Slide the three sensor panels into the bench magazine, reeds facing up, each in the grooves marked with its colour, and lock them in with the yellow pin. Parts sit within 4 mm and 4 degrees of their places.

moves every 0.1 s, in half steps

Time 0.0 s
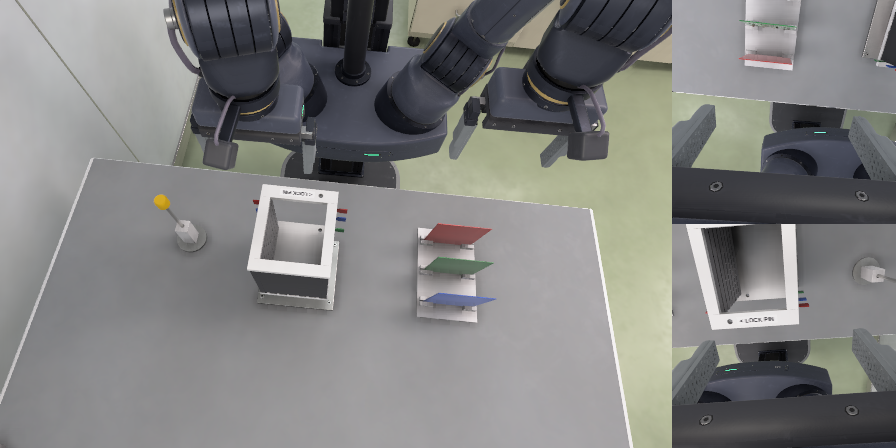C567 R480619323500600500400500507110e460571398 L558613324500600500400500507110e589573394

R499498503 L499498503
B495498499
B484492497
B470484495
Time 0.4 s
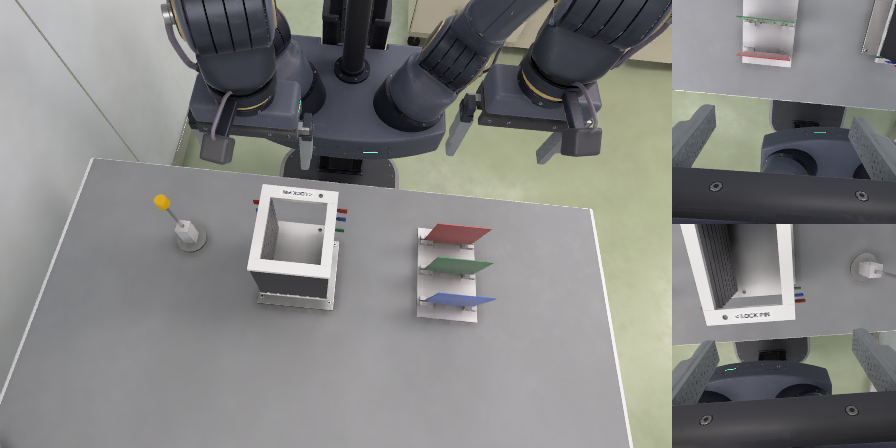C567 R479620327500600501400500508110e459571401 L556613327500600501400500508110e588573396

B460479494
B457478494
B462480494
B474486496
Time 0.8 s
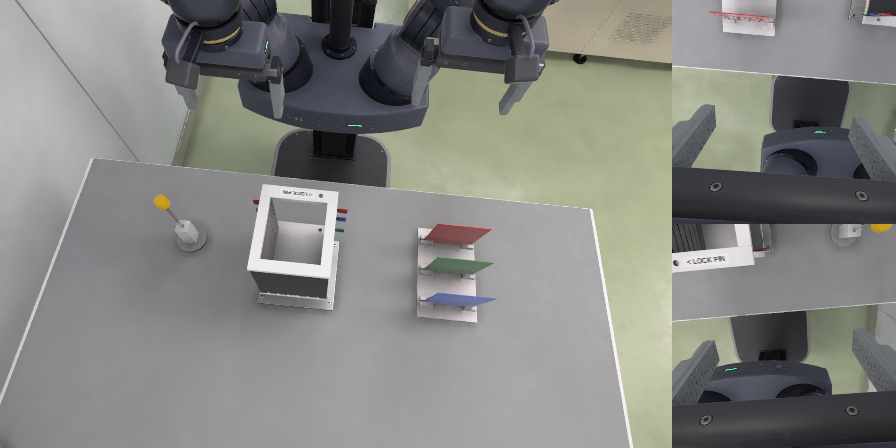C567 R468619346500600500400500509110e451571420 L546612346500600500400500509110e580573412

L504504492
R504502494
hold
hold
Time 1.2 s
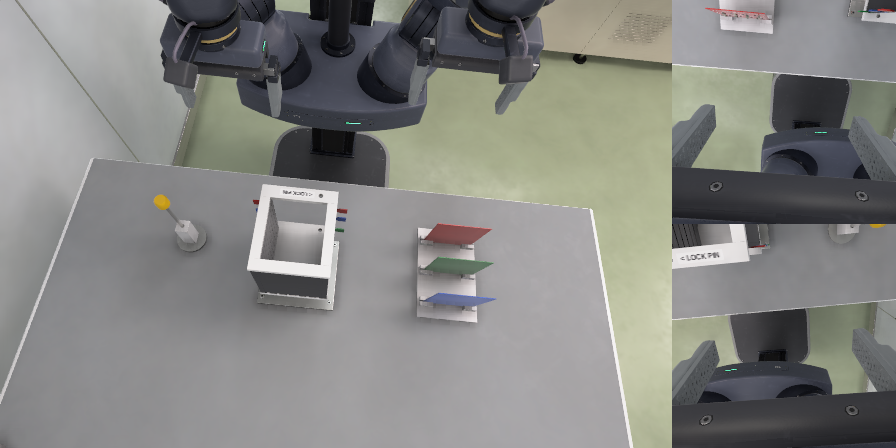C567 R468620346500600500400500510110e450571422 L546613345500600500400500509110e578573415

hold
hold
hold
hold
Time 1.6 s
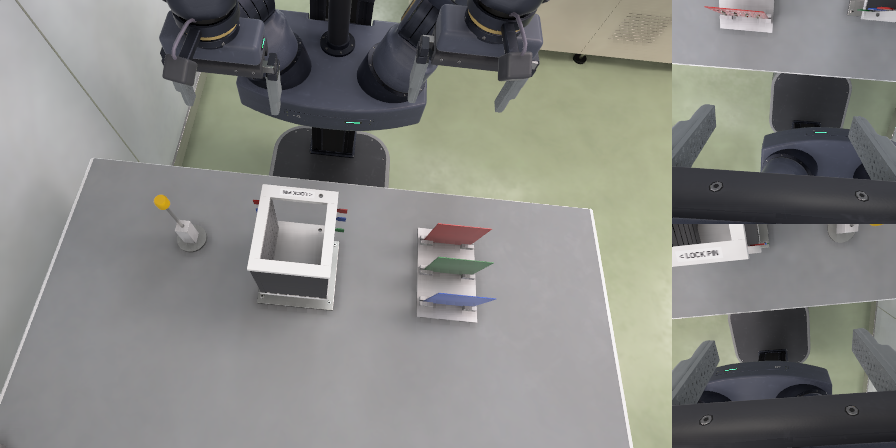C567 R468619347500600500400500510110e450571422 L546613346500600500400500510110e578573415

R493502498 L505506496500494500497
R485504494500500500493 L510516491500486500488
R475508489 L518532479502476499500
R467512483500500500485 L526544470501466497473
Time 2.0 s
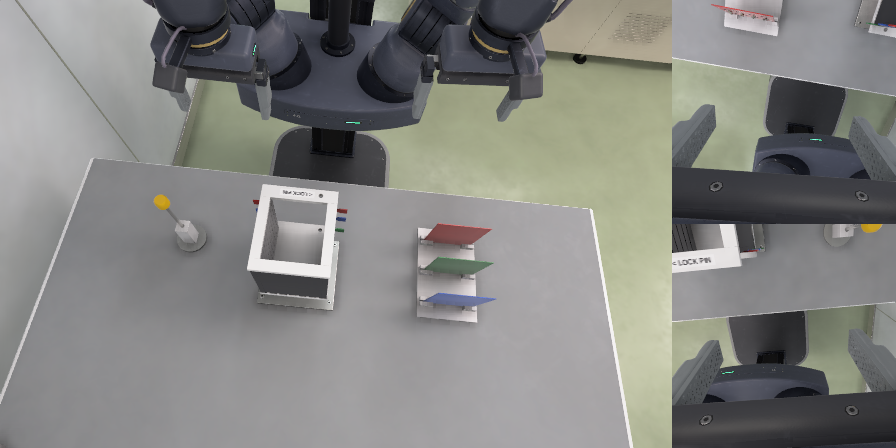C567 R465621345500600500400500510097e450571421 L548618343500600501400500497110e578573414

R454518475 L534562462501452497500
R446524469500500500488 L541574457501442497460
R438530466 L542578455501436497460
R433534463498500501487 L539578458501434497460
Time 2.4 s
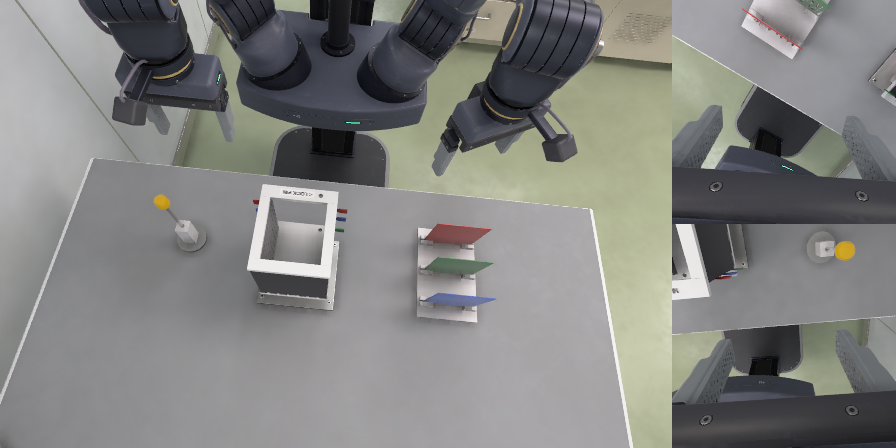C567 R453626338500600500400500509076e449572417 L557633333501600503410503456091e577574408

R431540462 L536576461501432496460
R436544464500500500484 L532572468501434496460
R440550465 L527570472501434497465
R445556468500500500494 L524570477501432497475
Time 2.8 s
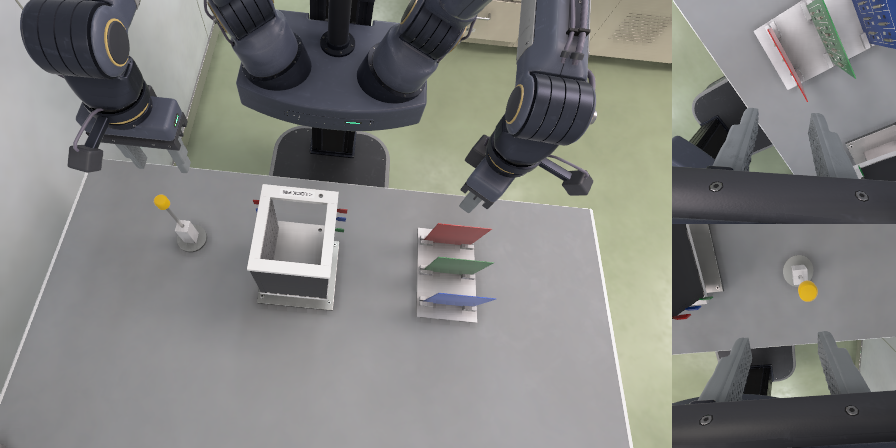C567 R440636330500600501400500509050e447575409 L563649326502600506441505419034e575576400

R456558475 L520566483501434497500
R465560482 L515562487501434497500
R478554490 L512556492501440497500
R488546496 L509550495501448497500
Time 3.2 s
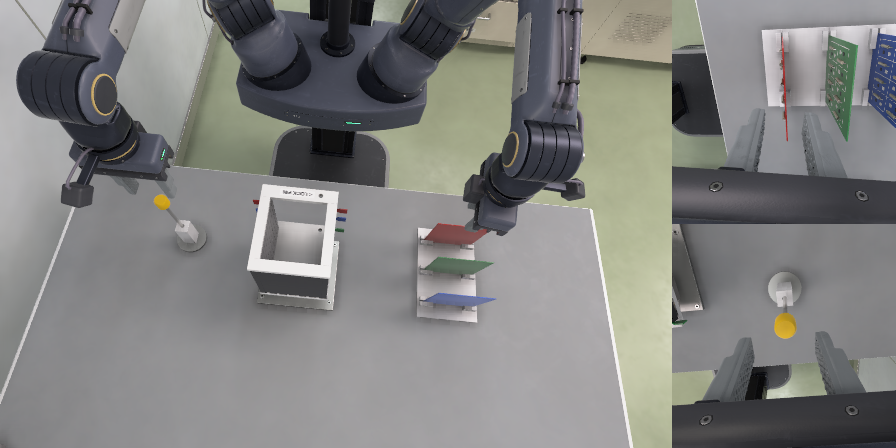C567 R434648326500600501400500509050e446578403 L566662323501600508482508402030e572579394

R496530499 L504542501501470497500
R498520501 L501532502
R499508503 L501516502
R499502503 L501504504498500501500
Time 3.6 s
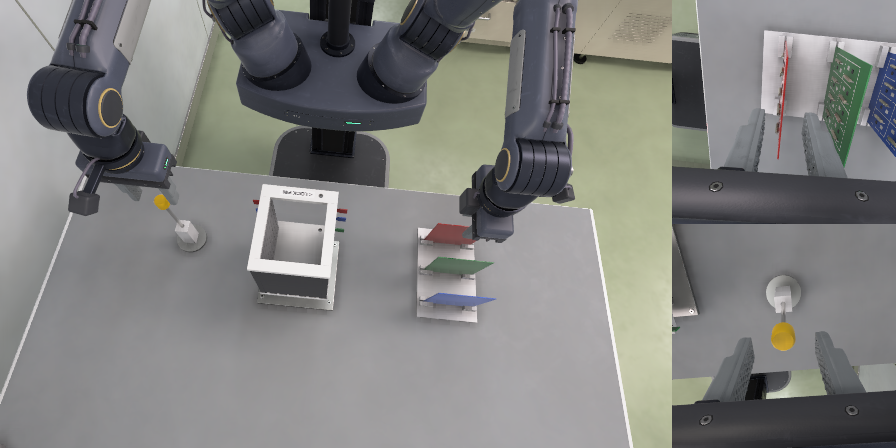C567 R433652326500600500400500509050e446579402 L566668323501600508491508401030e571580391

hold
hold
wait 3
R499498504
hold
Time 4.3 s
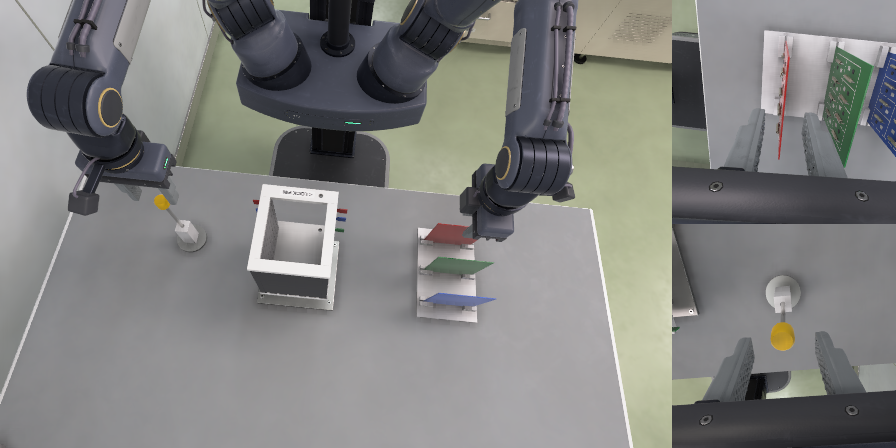C567 R433652326500600500400500509050e446579402 L566667323501600508491508401030e572580392

L499498503
hold
hold
L501506502
L501514504500500500489
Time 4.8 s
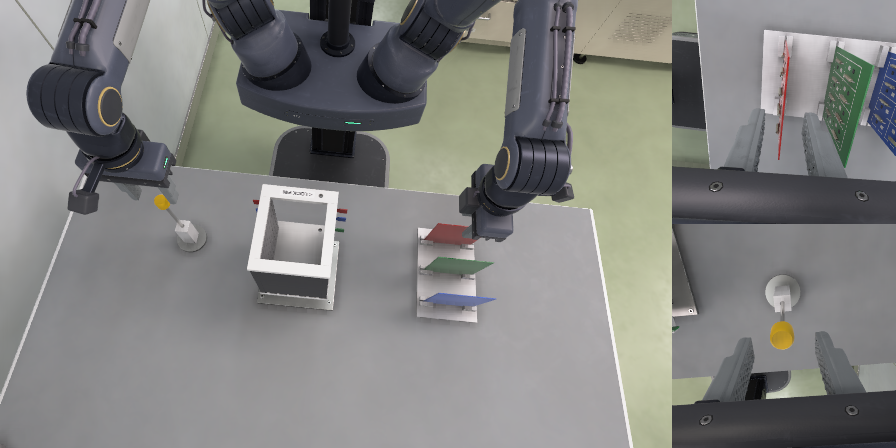C567 R433652326500600500400500509050e446579402 L566668323501600508491508401030e572580392

L502524506502500499500
L500528506502500499484
L499528504
L499520504
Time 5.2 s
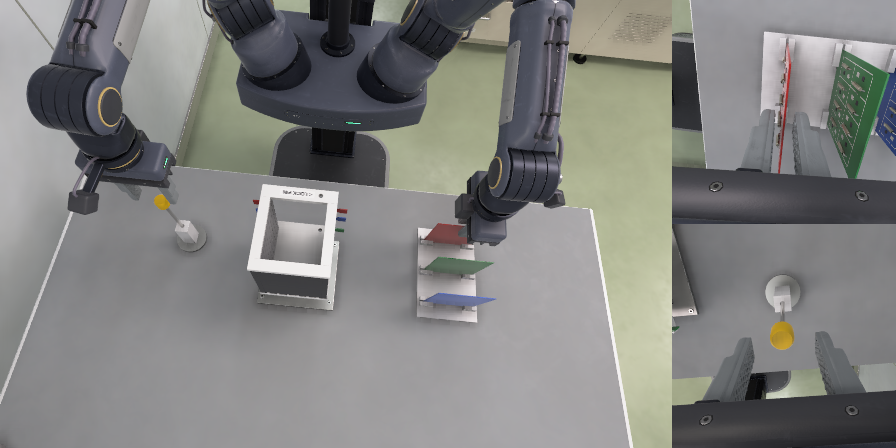C567 R433652326500600500400500509050e446579402 L566674324501600509491509401014e571581390

hold
hold
hold
L501500502500500500486
hold
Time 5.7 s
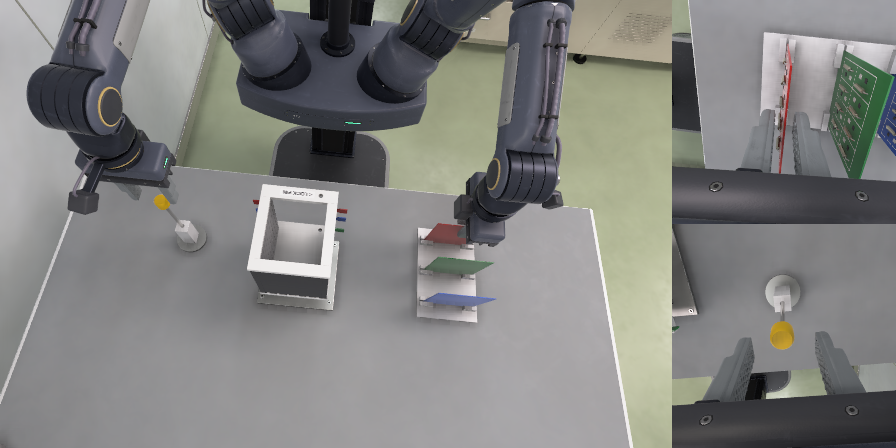C567 R433652326500600500400500509050e446579402 L567675324501600509491509401014e571581389

hold
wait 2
L499498503
hold
hold
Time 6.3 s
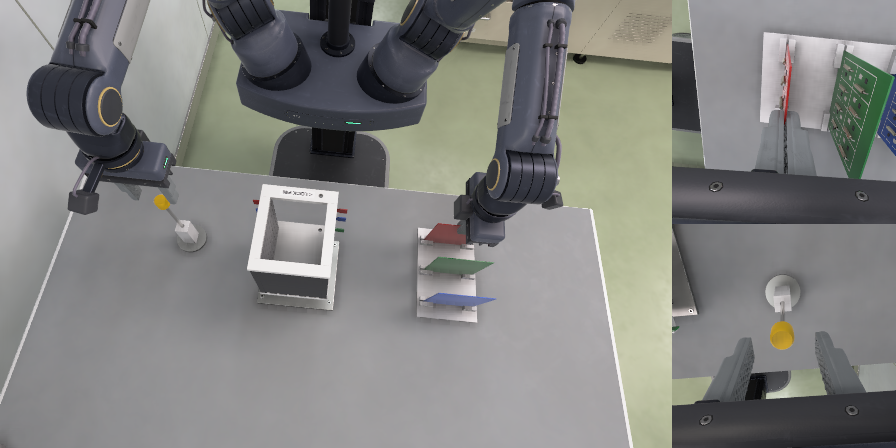C567 R433652326500600500400500509050e446579402 L566675324501600509491509401000e571581389

hold
L500484500
L500470500
L499454503499506496500
L496450506499512490500
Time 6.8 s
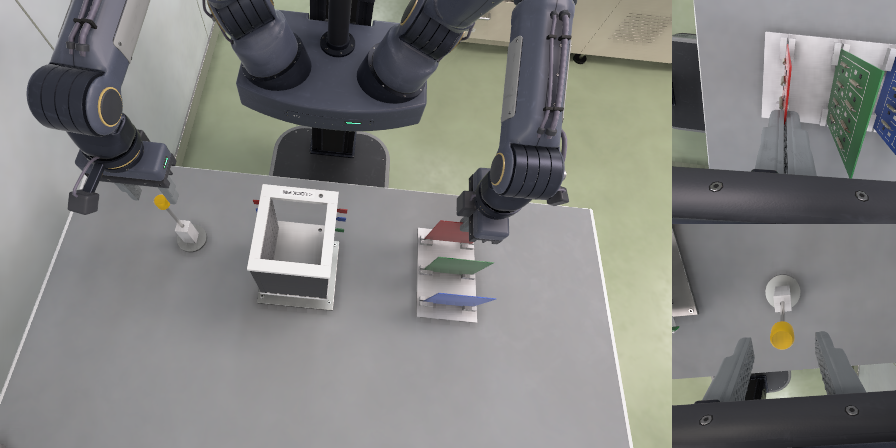C567 R433652326500600500400500509050e446579402 L566670324502600509490509401000e571580391

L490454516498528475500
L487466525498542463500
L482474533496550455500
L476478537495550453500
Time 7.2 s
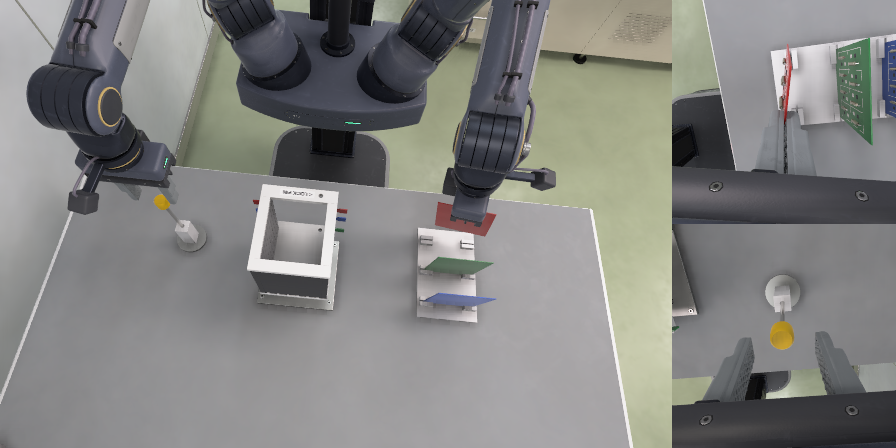C567 R433652326500600500400500509050e446579402 L564662328526596503467512406000e567576397

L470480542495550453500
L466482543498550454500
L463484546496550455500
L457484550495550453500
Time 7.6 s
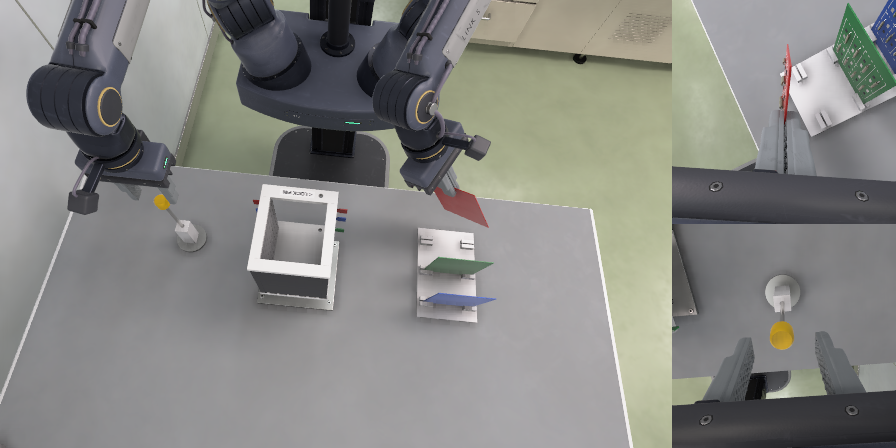C567 R433652326500600500400500509050e446579402 L557659337555582484441525423000e562573404

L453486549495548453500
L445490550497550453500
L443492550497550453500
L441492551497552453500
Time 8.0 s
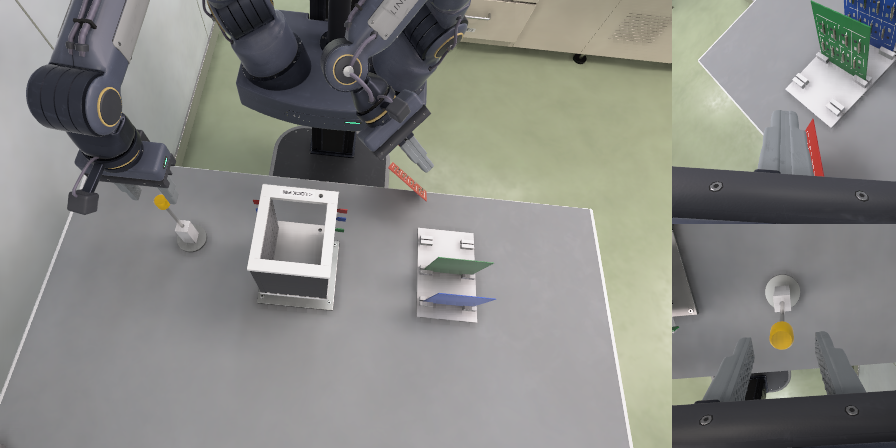C567 R433652326500600500400500509050e446579402 L546656347569560459429545446000e554572408

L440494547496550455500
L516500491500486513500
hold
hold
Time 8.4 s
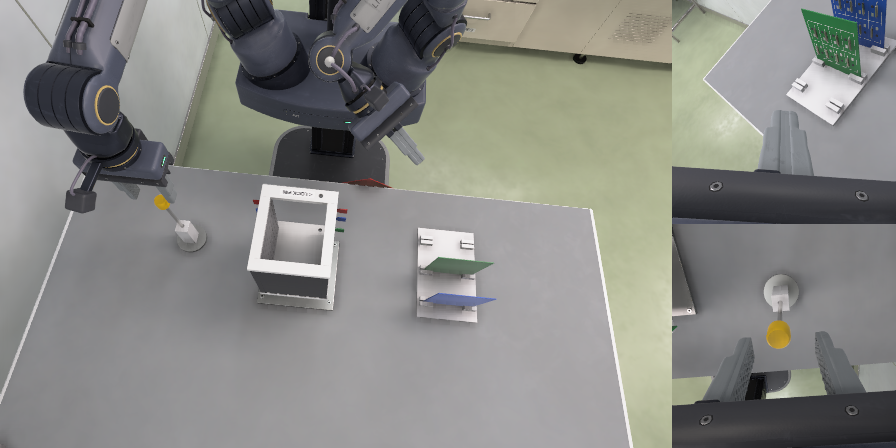C567 R433652326500600500400500509050e446579402 L545656348569557456429547448000e553572408

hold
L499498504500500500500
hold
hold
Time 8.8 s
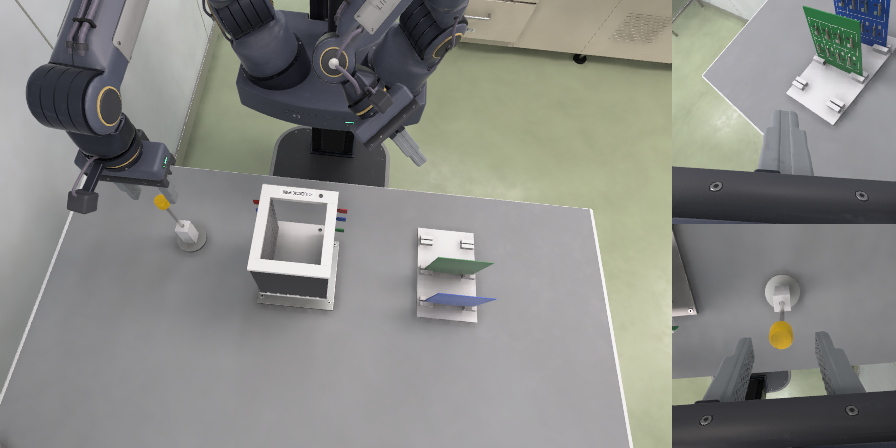C567 R433652326500600500400500509050e446579402 L545656348569557456428547449000e553572408

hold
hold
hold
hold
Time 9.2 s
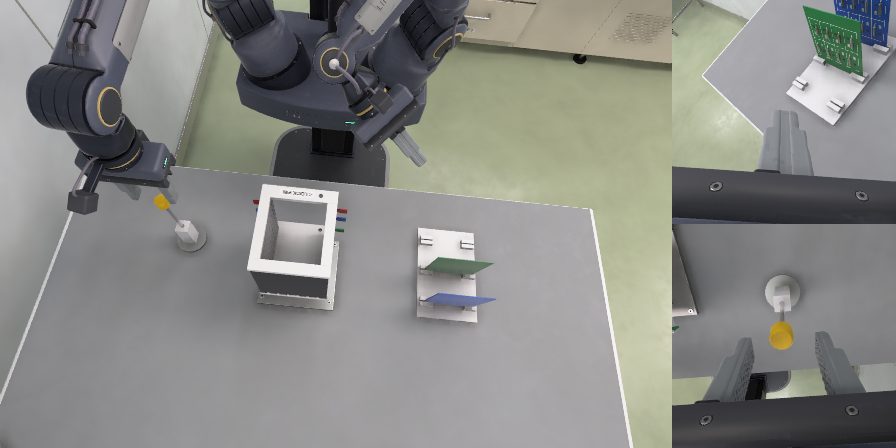C567 R433652326500600500400500509050e446579402 L545656348569557456428547449000e553572408

hold
L502502506506502504514
L502506512513502513530
L505510522523502524500
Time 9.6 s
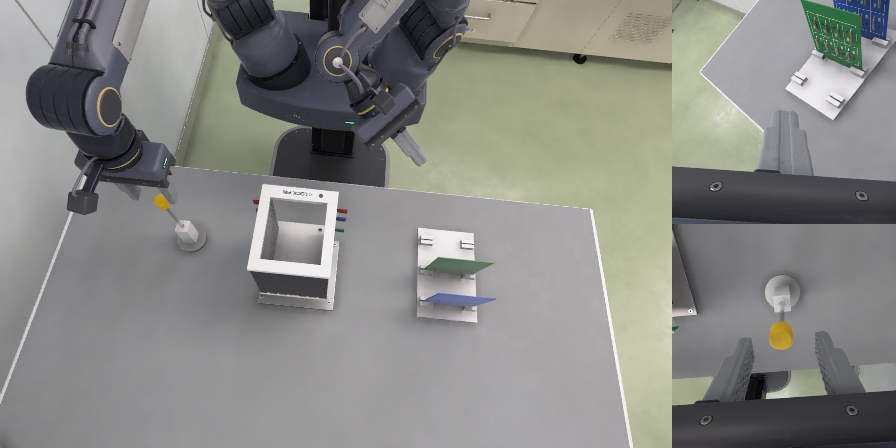C567 R433652326500600500400500509050e446579402 L545657349567562458426547451000e555572409

L506514530532502534540
L505518534538504540540
L504518537544506543540
L502518539544506544540
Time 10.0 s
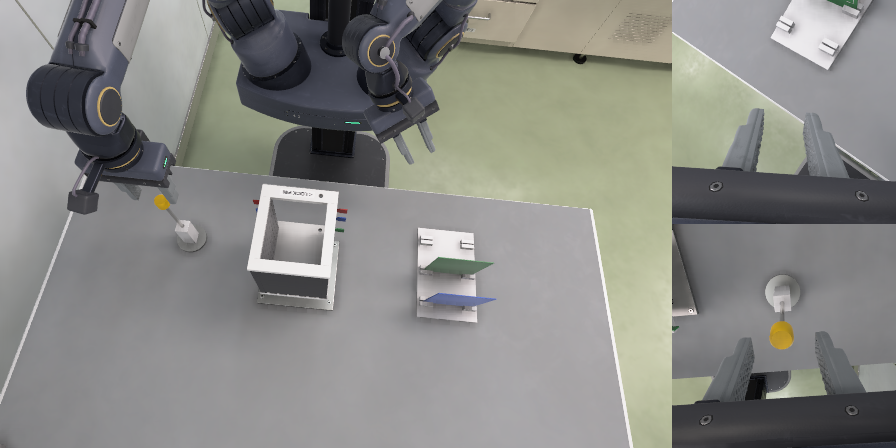C567 R433652326500600500400500509050e446579402 L546661355546586477414537465039e570571415

L503516541544504543540
L504514543544504543540
L503512541544504544540
L502508539542504543527
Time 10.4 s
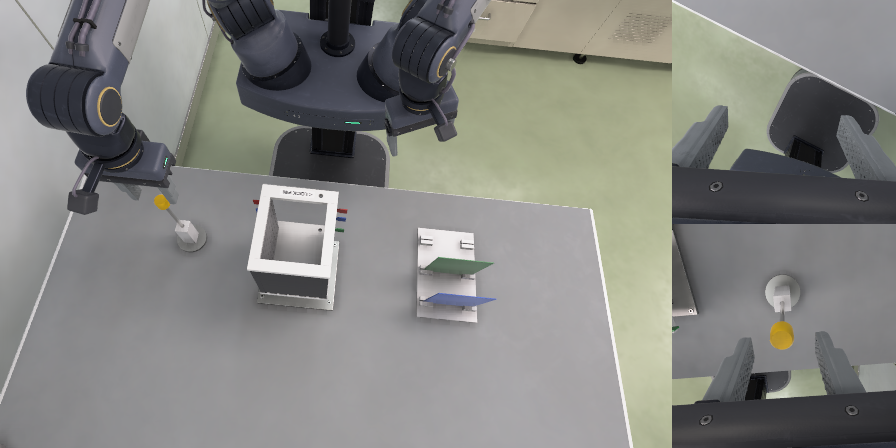C567 R433652326500600500400500509050e446579402 L546664364516599505404517476097e578572418

L501506535537504536500
L501504527528504527500
L500504519519504519500
L501502510509502510500
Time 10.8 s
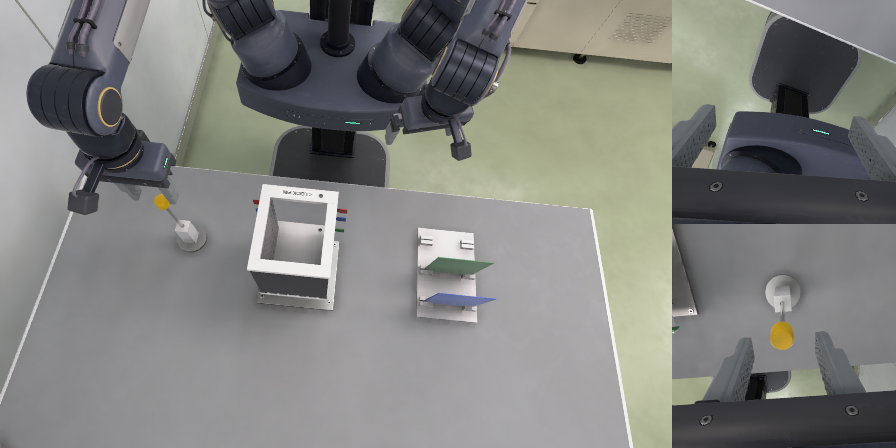C567 R433652326500600500400500509050e446579402 L547665369496597526402501481110e579573417

hold
hold
hold
R501496508 L501498502498510501500
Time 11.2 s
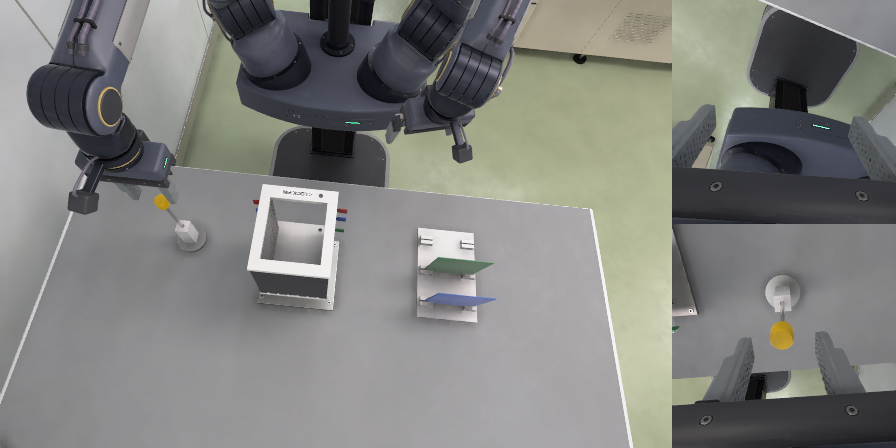C567 R433652326500600500400500509050e446579402 L547665369495596527402500482110e579573417

R501492516 L501498502496522501500
R502488531 L501498502493540504500
R504488543 L503500501492554507500
R506488555 L503500501490562508500
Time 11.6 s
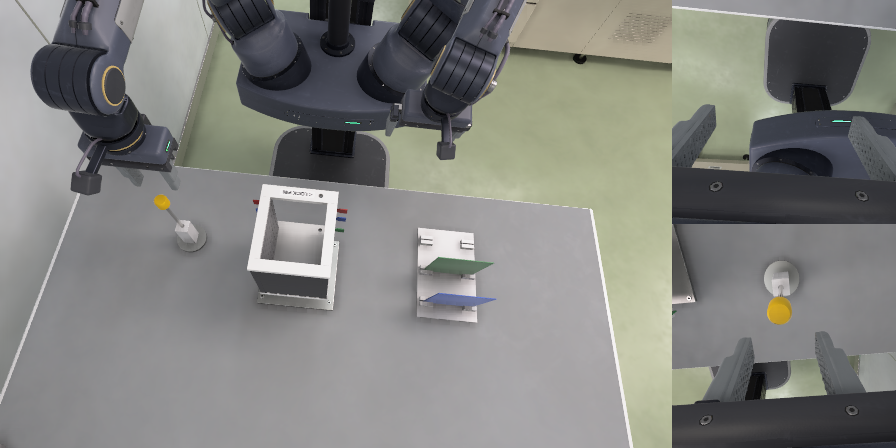C567 R433650333500600500400500509050e445576408 L547665369499597523401496513110e579573418

R507490565 L502500499489564506500
R508492575 L501500497489566506500
R507494580 L501500497490566508500
R505494578 L502500499490566508500
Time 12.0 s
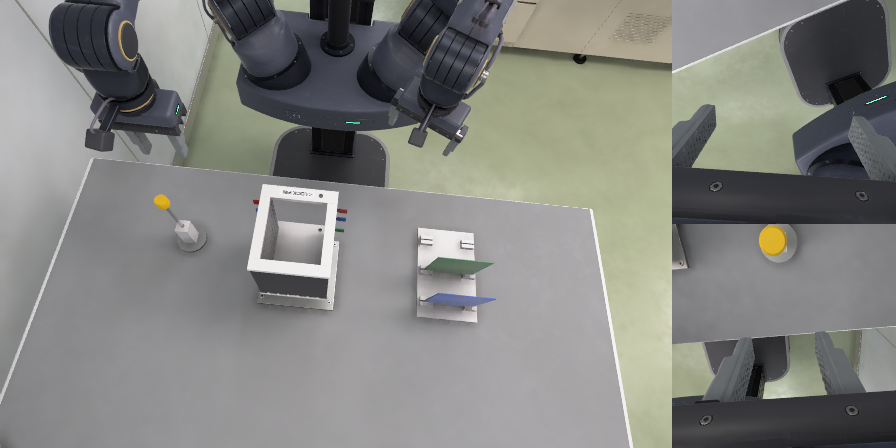C567 R435649348500600500400500509050e440572422 L547665368503599515418494557110e581573420

R505494580 L502498499488568508500
R506496576 L500498500488566508500
R507498573 L499500498490566508500
R506498563 L499500498489564506500
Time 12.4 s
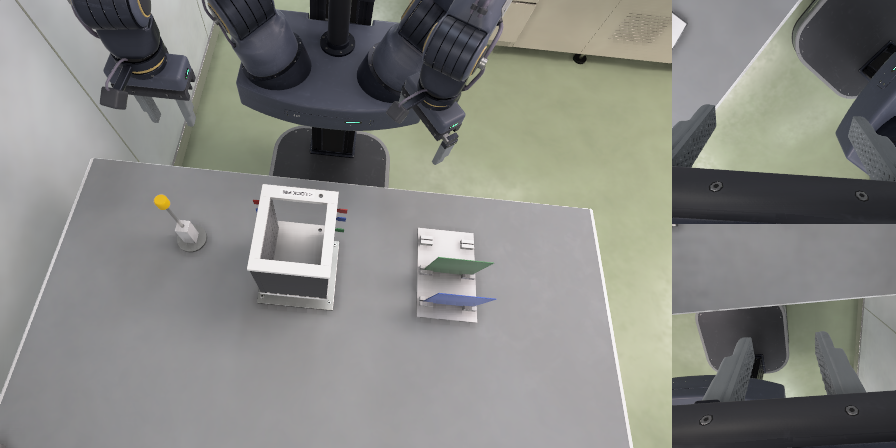C567 R436648363500600500400500509050e431572438 L547665368503600506454496589110e583573424

R504498549 L499500498489560506500
R503498535 L500498500491546505500
R502498525 L500498500495532504500
R502498514
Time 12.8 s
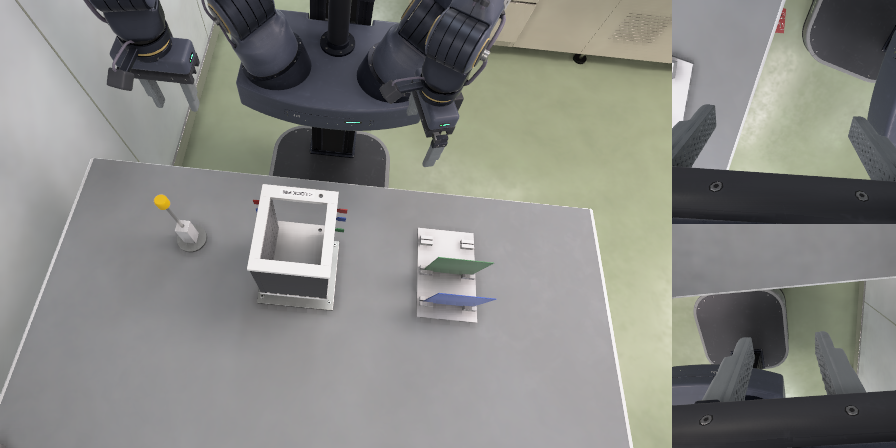C567 R437648369500600500400500509050e426574445 L547665367501600500483500599110e585574427

hold
R501500502 L499500503500500500500
hold
hold
L501498502
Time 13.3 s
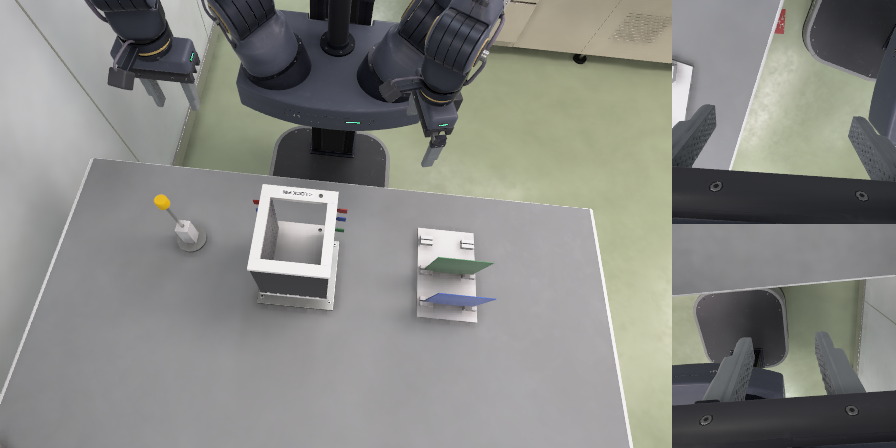C567 R437648369500600500400500509050e426574445 L547665367501600500483500599110e585574427

B496500500
B485500500
B469500500
B455500500
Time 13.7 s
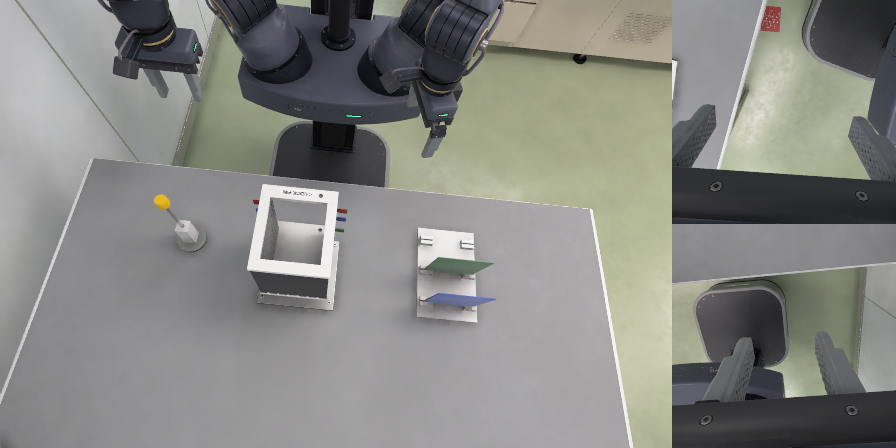C567 R437649377500600501400500509050e426574452 L548665375501600500483500599110e586574434

B446500501
B444500501
B450500500
L500502494 B459500500
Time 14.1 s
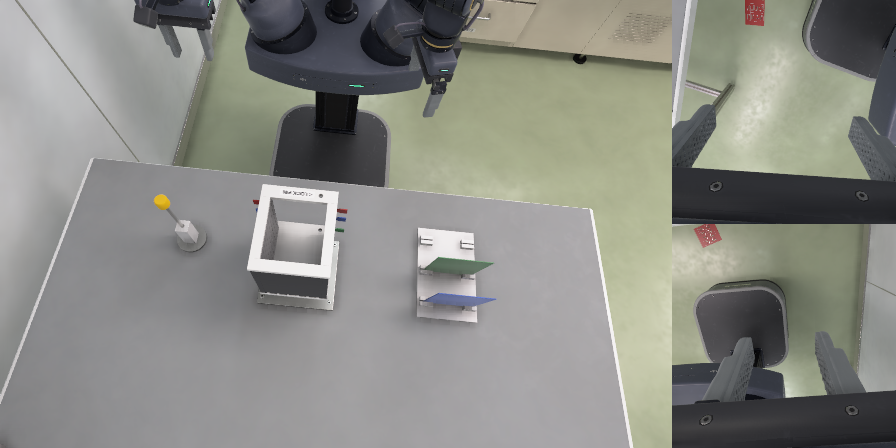C567 R440648400500600500400500509050e429574473 L550665398501600500483500599110e588574455

B476500500
hold
hold
hold
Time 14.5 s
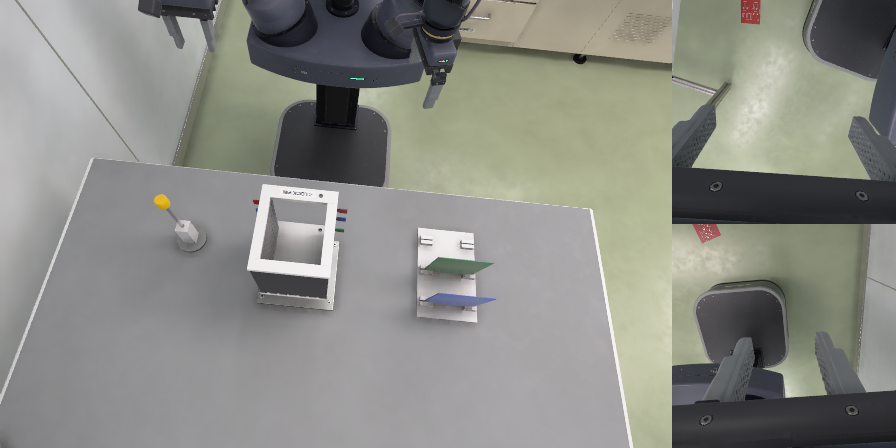C567 R440649403500600500400500509050e429574479 L550665401501600500483500599110e588573461

hold
hold
L501500502
R501504502 L501504502
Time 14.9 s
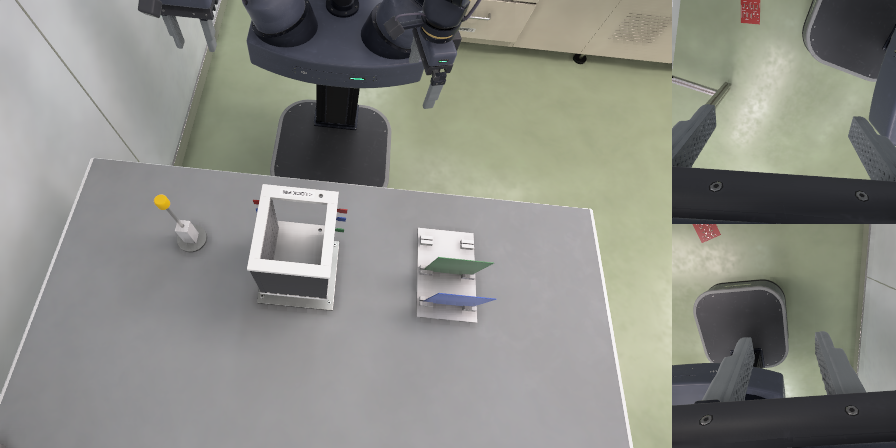C567 R440648403500600500400500509050e429574479 L550665401501600500483500599110e588573461

R501510502e500512500 L501510502e500512500
R501518502e500522500 L501518502e501522502
R501524502e500528500 L501524502e501528502
R501530502e500532500 L501530502e500532500
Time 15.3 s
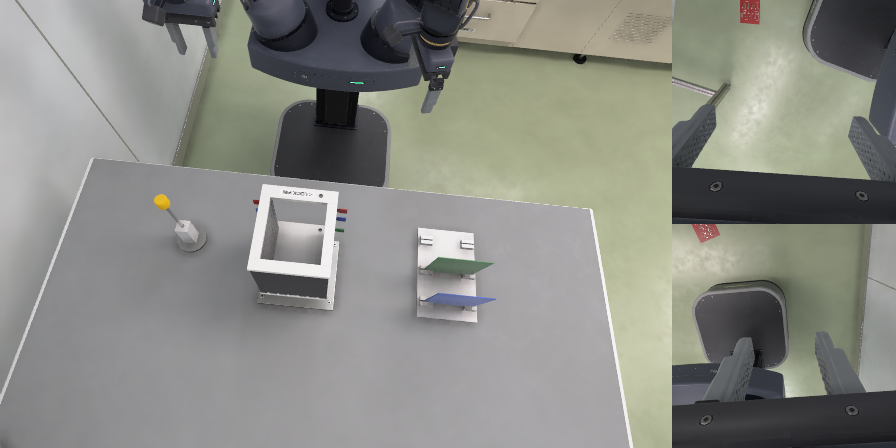C567 R440653403500600500400500509050e429578479 L550670401501600500483500599110e588577461

R501538502e500538500 L501536502e500538500
R501542502e500542500 L501542502e499542498
R501548502e501542497 L501548502e499544496
R501550502e501542497 L501552502e498542494
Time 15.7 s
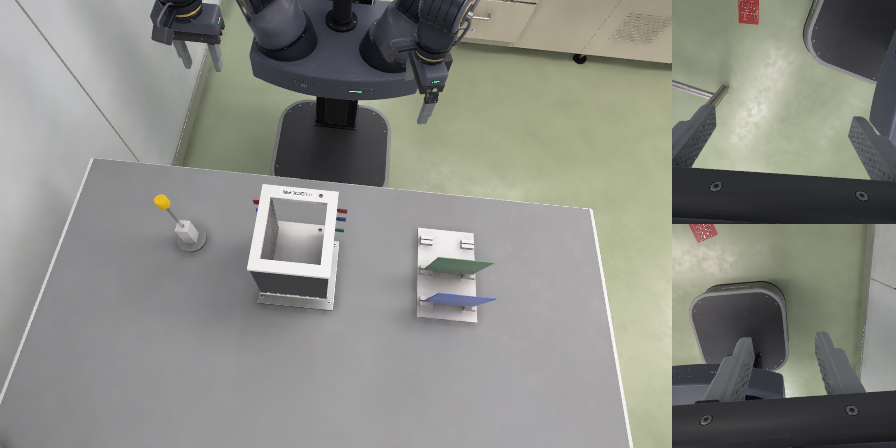C567 R440663403500600501400500509050e429586479 L550679401501600500483500599110e588585461

R500548500e501542497 L501548502e499542496
R500542500e500544500 L501542502e500544500
R499542503e500544500 L501542502e500544500
R501542502e500544500 L501542502e500544500
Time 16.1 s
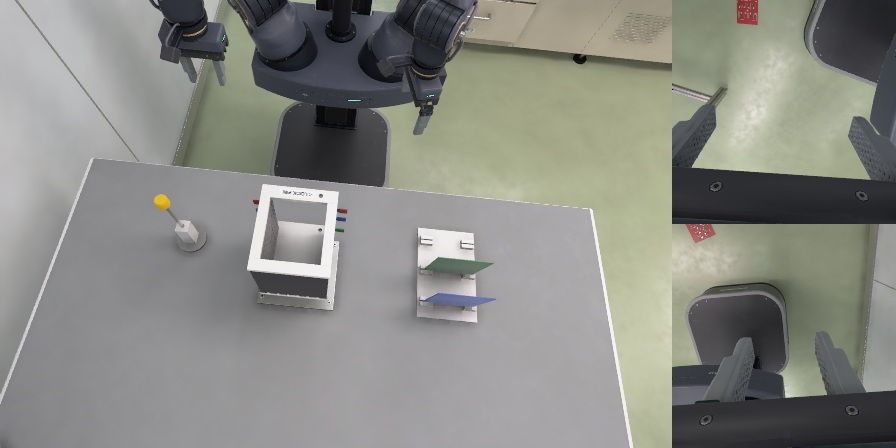C567 R440672403500600500400500509050e430595479 L550689402501600500483500599110e588594460

R501544502e500544500 L501544502e500544500
R501540502e500544500 L500540500e501544502
R501540502e501544502 L501542502e500544500
R501542502e500542500 L501542502e500542500
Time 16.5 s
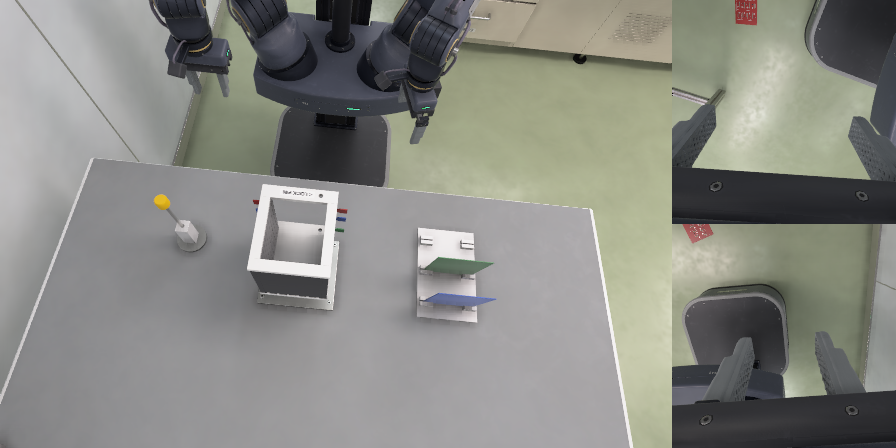C567 R440681403500600500400500509050e430604479 L550698401501600500483500599110e588603460

R501544502e500544500 L501544502e500544500
R501540502e498544501 L500540500e500544500
R499540503e500542500 L501542502e500542500
R501542502e500542500 L501542502e500542500
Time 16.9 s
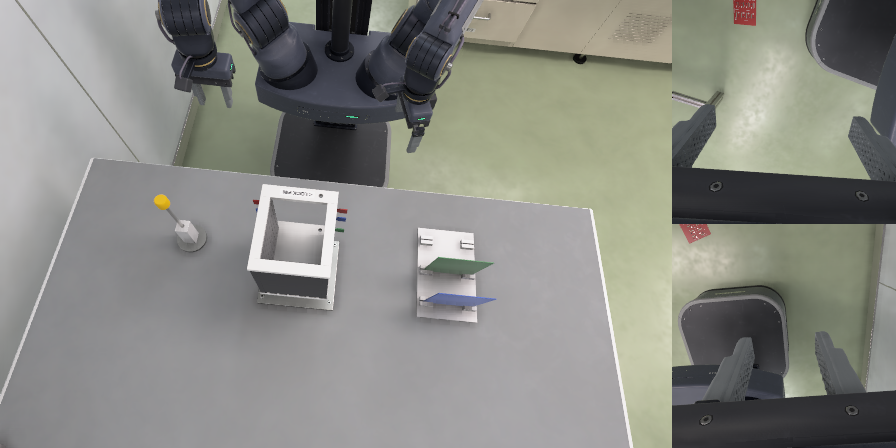C567 R440690403500600500400500509050e430613479 L550707401501600500483500599110e588612460

R501544502e500544500 L501542502e500542500
R501540502e500544500 L501540502e500544500
R501540502e500544500 L499540503e501542502
R501540502e500544500 L499540503e500542500
